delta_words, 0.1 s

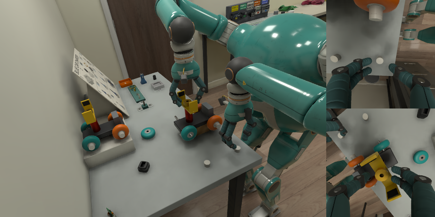R 35 338 553, 0 100 0, -100 -1 10, 45, tips 0 -31 145, 12 31 147, -12 31 146. L 176 441 435, 3 100 -7, 92 0 38, 36, tips 0 26 145, 12 -27 146, -12 -27 146. Base. Camera 489, -9 54 84, 99 16 0

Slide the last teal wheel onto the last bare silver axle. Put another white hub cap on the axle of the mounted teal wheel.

R right 0 open 28t500486500i500513500m500514500 L right 0 close 6t500492498i500506499m500506499
